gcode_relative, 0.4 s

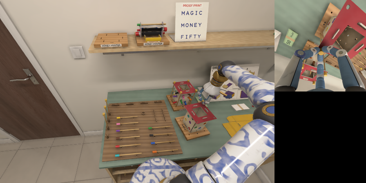R 525 -295 998, 4 5 -100, -18 98 4, 9, tips 0 -10 146, 12 7 146, -11 7 146. Base. Head -2 43. Camera 23 148 1563, 73 -2 -68, -3 -100 0

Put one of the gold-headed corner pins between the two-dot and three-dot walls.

G91 G1 X0.1 Y-0.1 Z-4.8 A0.0 B0.0 C0.0 S0.0
